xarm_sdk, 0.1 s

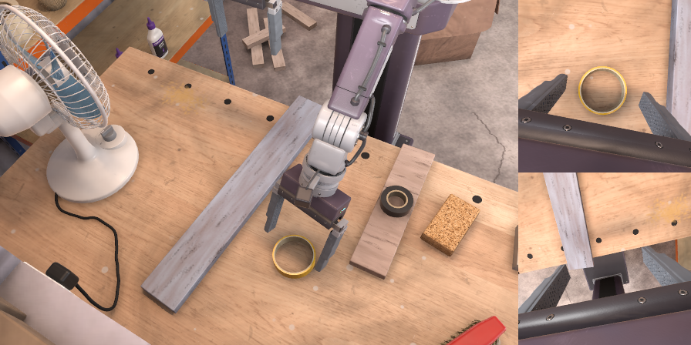R 396 -92 247, 0 0 -100, 0 -100 0, 110. L 661 145 59, 41 -8 -91, -20 -98 0, 110. Camera 960 320 840, -43 -34 -84, -50 86 -9
right.set_servo_cartesian([396.5, -92.0, 246.5, 180.0, 0.1, 0.0])
right.set_gripper_position(850)
left.set_servo_cartesian([661.2, 145.3, 59.0, -180.0, -25.0, -11.6])
left.set_gripper_position(847)

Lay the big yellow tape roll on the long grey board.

right.set_servo_cartesian([396.4, -91.8, 246.5, 180.0, 0.1, 0.0])
left.set_servo_cartesian([662.9, 145.1, 41.4, -179.9, -24.9, -11.6])
